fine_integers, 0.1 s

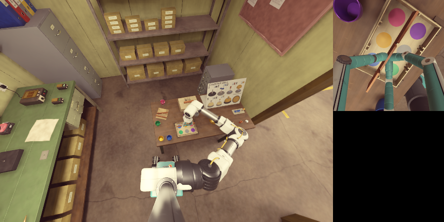R 441 -210 907, 1 -4 -100, -99 -16 -1, 0, tips 0 -8 199, 4 4 199, -5 4 199. Base. Camera 47 -11 1939, 47 -1 -88, -3 -100 0
44144,-20972,90669,23791,-20202,538,4,0,-751,19899,394,400,19908,-463,403,19871,0,0,0

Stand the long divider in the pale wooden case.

42890,-22399,89088,23708,-20198,453,1565,0,910,19270,-1407,-999,19007,1418,-853,18951,-4,1,-3
